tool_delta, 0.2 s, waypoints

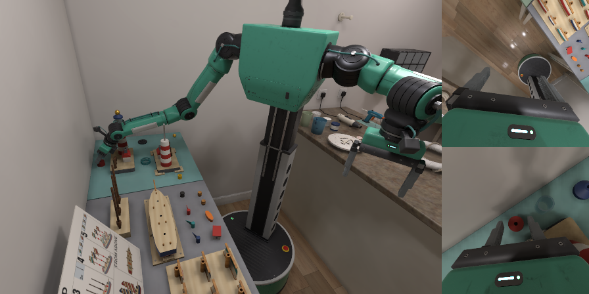R -599 737 1071, -55 84 3, 6 0 100, 54. L 393 331 453, 0 100 0, -82 0 57, 110. Base. Camera 782, 4 50 86, 100 -7 0

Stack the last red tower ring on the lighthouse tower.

R494500514500501500497 L500500500500500500500 B500500500
